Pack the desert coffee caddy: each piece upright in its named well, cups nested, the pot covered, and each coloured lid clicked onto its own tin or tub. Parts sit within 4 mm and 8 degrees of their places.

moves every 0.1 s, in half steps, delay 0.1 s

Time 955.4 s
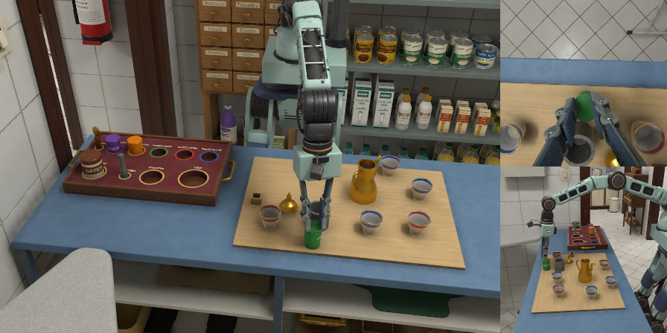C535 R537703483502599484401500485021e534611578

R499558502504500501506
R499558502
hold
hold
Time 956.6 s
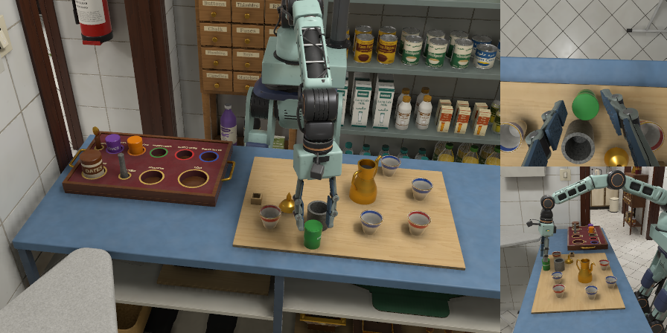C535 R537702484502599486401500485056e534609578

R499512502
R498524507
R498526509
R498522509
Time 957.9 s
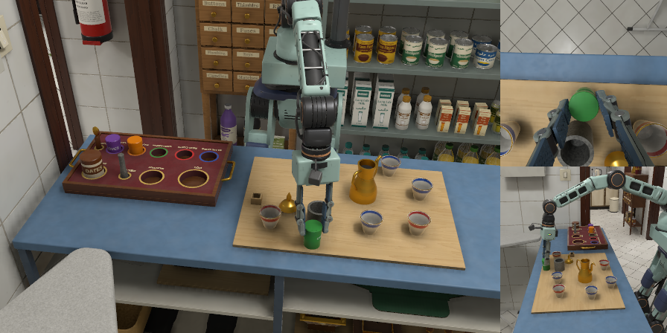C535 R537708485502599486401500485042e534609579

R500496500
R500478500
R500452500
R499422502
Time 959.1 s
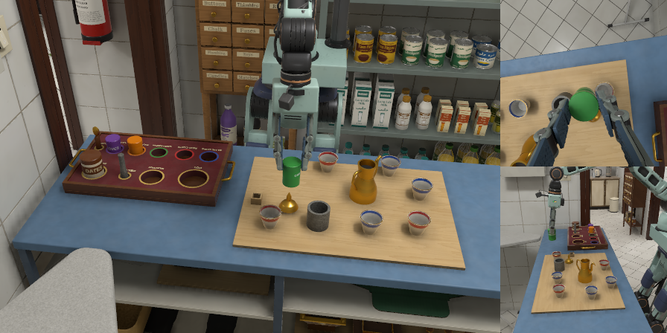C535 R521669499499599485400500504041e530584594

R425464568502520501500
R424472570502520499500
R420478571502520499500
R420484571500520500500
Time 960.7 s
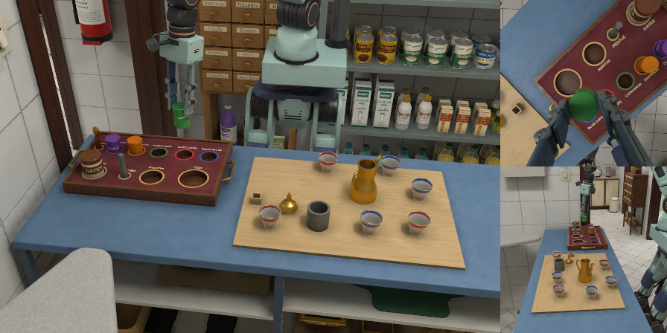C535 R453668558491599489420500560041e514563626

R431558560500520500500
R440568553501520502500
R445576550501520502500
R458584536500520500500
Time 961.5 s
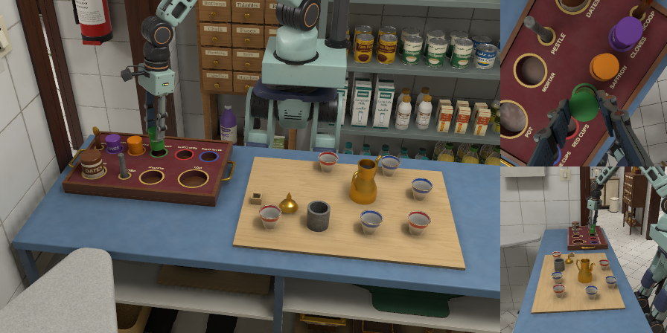C535 R433698576489599492437500578041e498573621

hold
hold
R500498500
hold
R500502500
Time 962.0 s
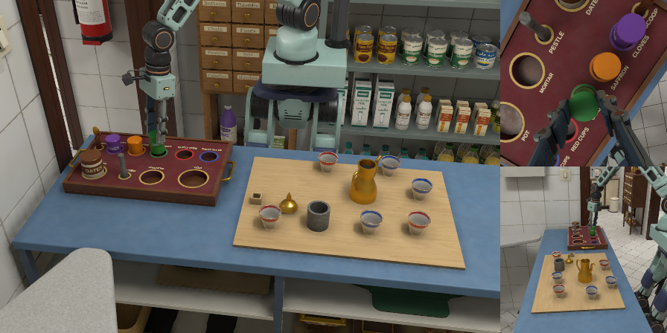C535 R433700576489599491437500578041e497574620

R500506500
R500510500
R500510500
R502510499
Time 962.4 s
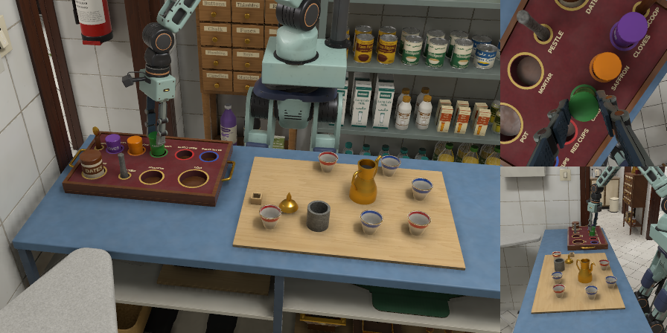C535 R433702576489599491437500578041e497574619

R502512499
R500514500
R500512500
R500510500
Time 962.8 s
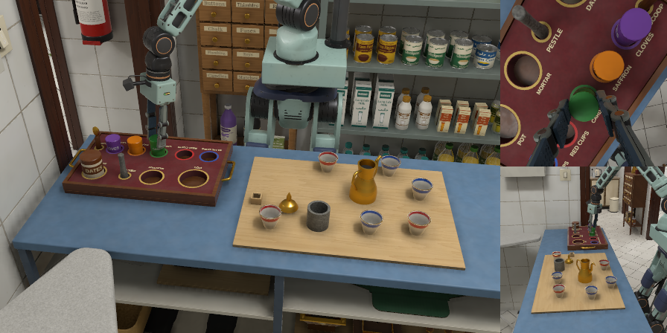C535 R433704576489599492437500578041e496575619

R500510500
R500510500
R500512500
R500512500
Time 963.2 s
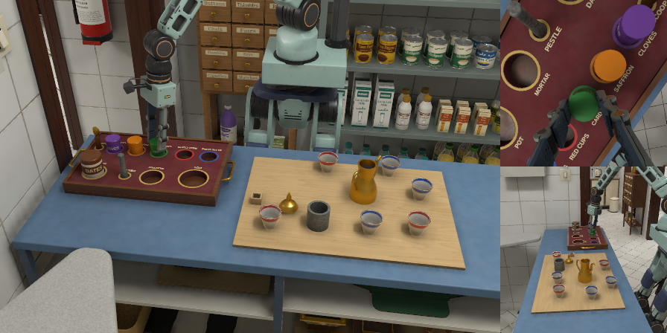C535 R433706576489599491437500578041e495576618

R500500500
hold
hold
hold
hold
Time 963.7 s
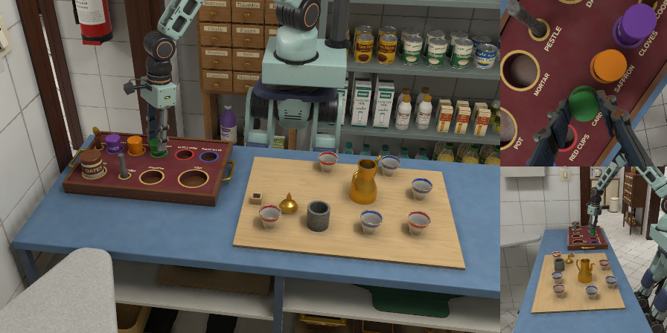C535 R433707576489599491437500578041e495577618

hold
R500500500500500500511
hold
hold
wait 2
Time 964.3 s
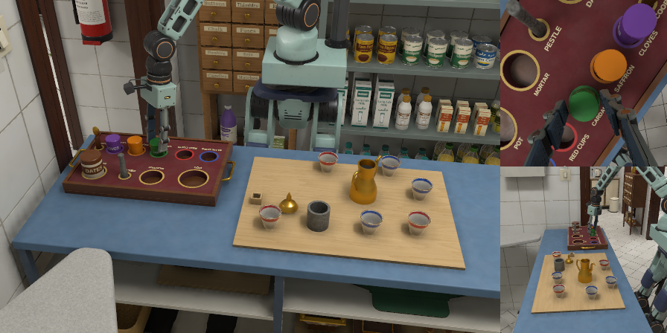C535 R433707576489599491437500578053e495577618

R500486500
R503462497500500500522
R524442483500498500500
R551438466501492498500
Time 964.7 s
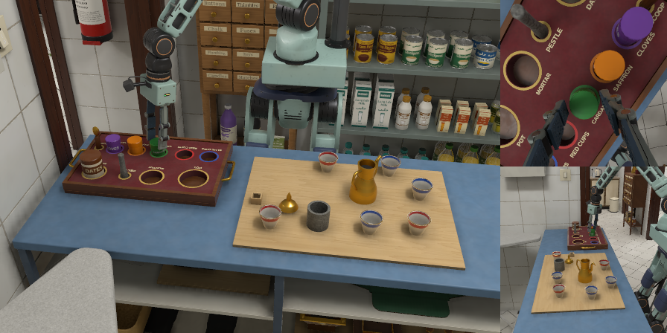C535 R433705576489599491437500578053e496575619

R573446449503488497500
R584460442503488497500
R587474439503488497500
R589482437503488497500
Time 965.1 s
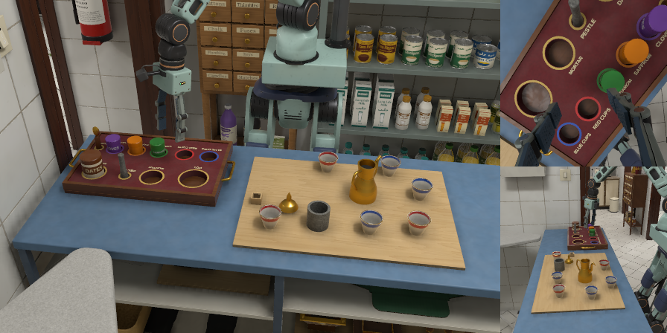C535 R447691566491599492432499573075e507569619

R590486434501486498500
R591490436501486498500
R593492436503488495500
R591496436503488497500
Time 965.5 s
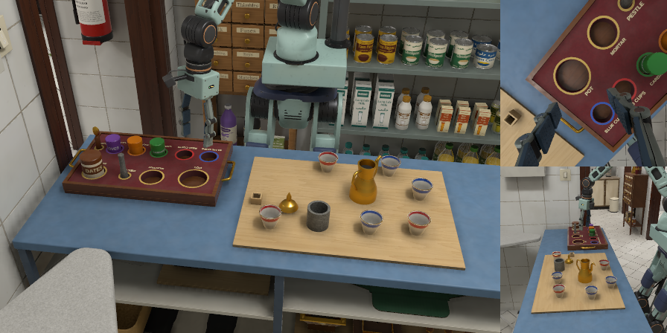C535 R467688553493599493425499566075e515568616

R593498436501486498500
R591500438501486498500
R593502436501488498500
R590506434503488497500
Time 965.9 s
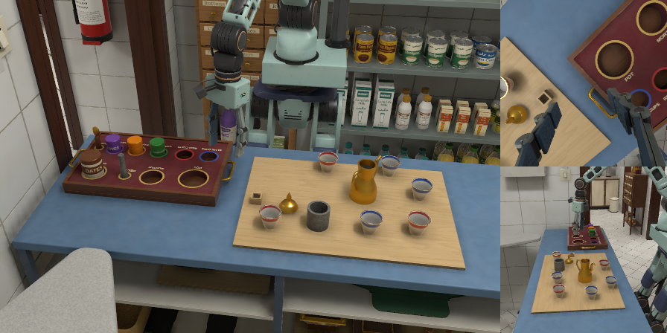C535 R487687539495600494419499559075e522570611

R593506436503488497500
R591508436501486498500
R589512437501486498500
R593514436501488498500
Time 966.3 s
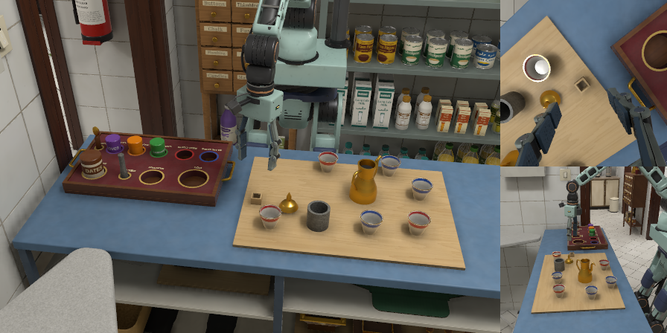C535 R507689526497600497414499551075e528575603

R591518436501488498500
R591520436501486498500
R587526439501488498500
R584532442501488498500
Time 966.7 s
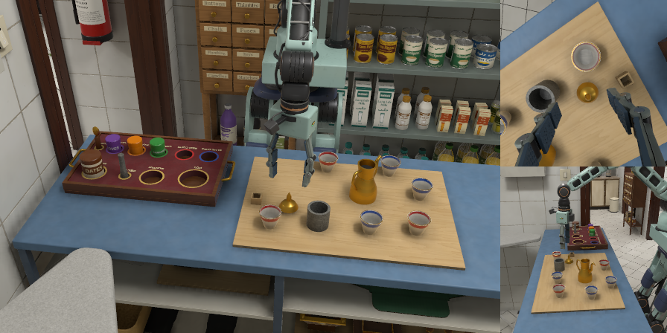C535 R527692512499600499409499542075e535585593

R568536453501490498500
R542538470
R519526485
R505510495498500501500
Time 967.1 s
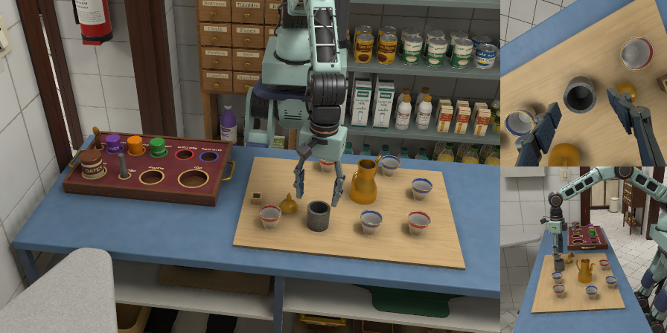C535 R541700503500600501407499536075e541597584

hold
hold
hold
hold
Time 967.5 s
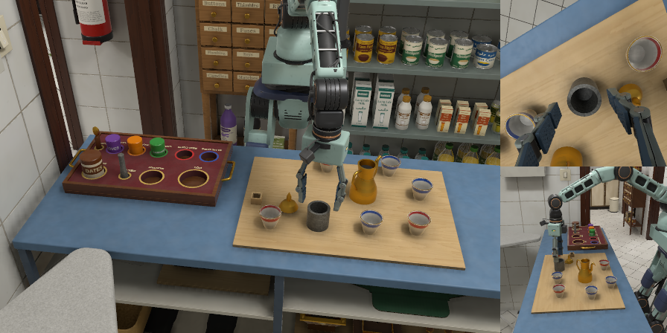C535 R542701502499600500407499536075e541598584

R500518500
R498536501
R498544501
R500538500
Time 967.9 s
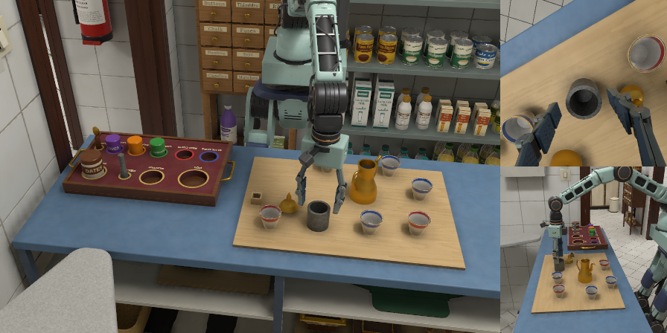C535 R542705502499600500407499536075e541599583

R500522500
hold
hold
R500500500500500500469
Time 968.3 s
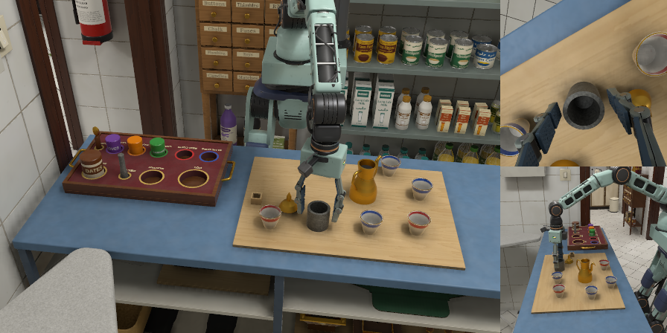C535 R542710502499600500407499536075e541602582

hold
hold
hold
hold
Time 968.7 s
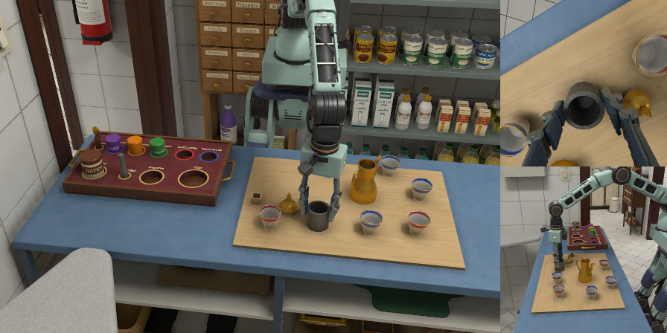C535 R542710502499600500407500536054e541602582

hold
R498496501
R496474501
R489448505
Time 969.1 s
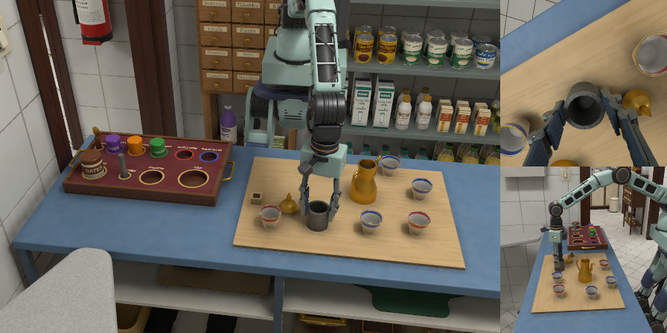C535 R542710502499600500407499536054e541602582

R469426515500502500500
R444422523500504500500
R421430531500504500500
R411448538502504499500
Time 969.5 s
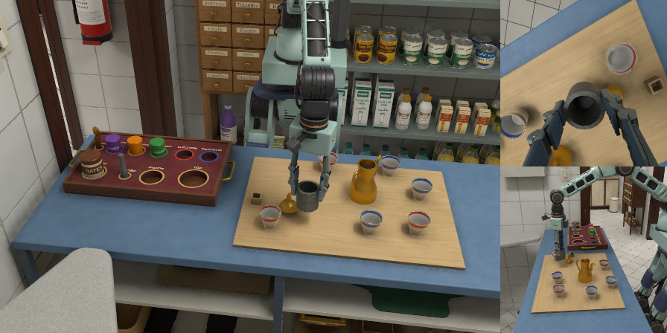C535 R535697505499600500407499538054e538593587

R401462541502506499500
R399472542
R395480543500504500500
R397488542500506500500
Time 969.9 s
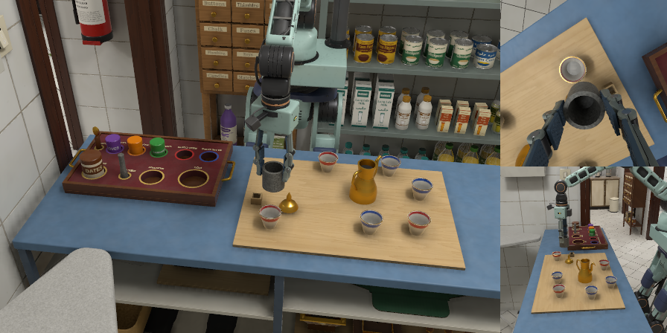C535 R514688513500600500409500541054e529584594

R395494543
R394496543501504502500
R395500543501506502500
R397504542
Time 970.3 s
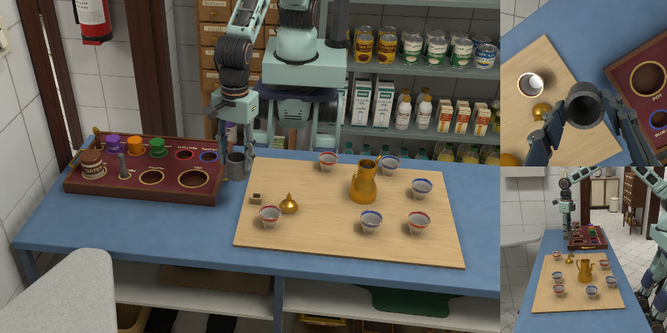C535 R488686523500600500410500544054e519581599

R397508542500504500500
R395512543500506500500
R395514543
R397518542501504502500
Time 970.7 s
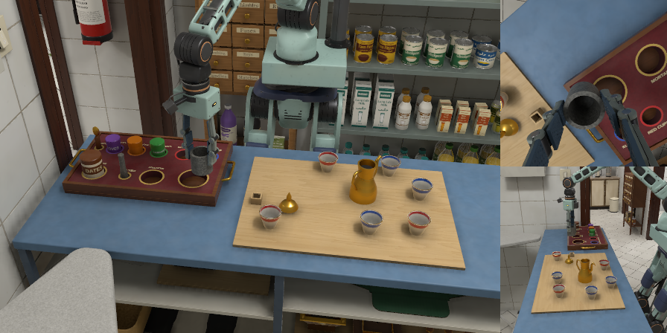C535 R469688531500600500412500547054e509582601

R399522542501504502500
R399526542500506500500
R407532538
R412540536501504502500
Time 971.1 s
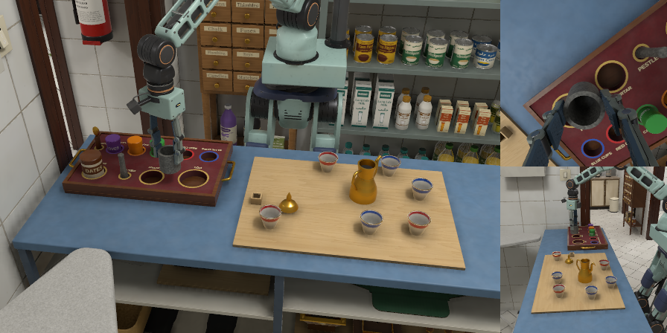C535 R444694541500600500414500551054e498588603

R436542525
R464536514
R485520506
hold
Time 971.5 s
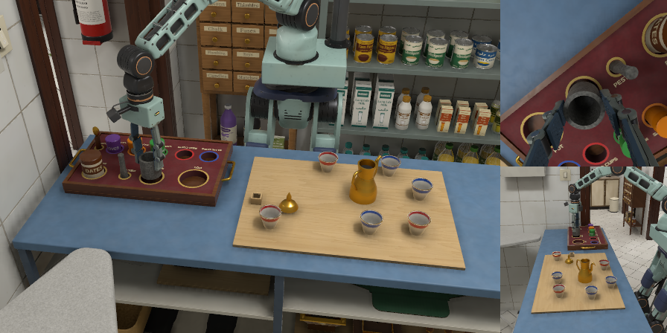C535 R432703546500600500414500552054e489596603

hold
hold
hold
R499504498
R499508498
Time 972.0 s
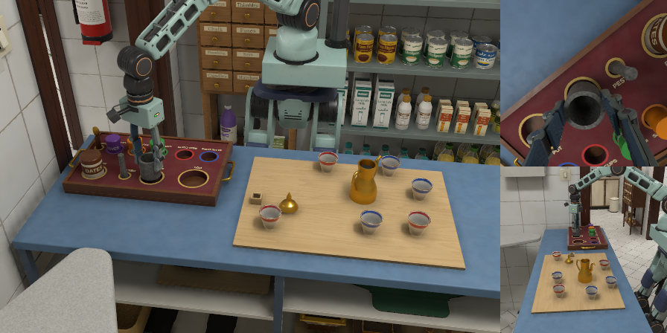C535 R432703546499600500414499552054e489596603

R501510498
R502510499
R500510500
R500510500
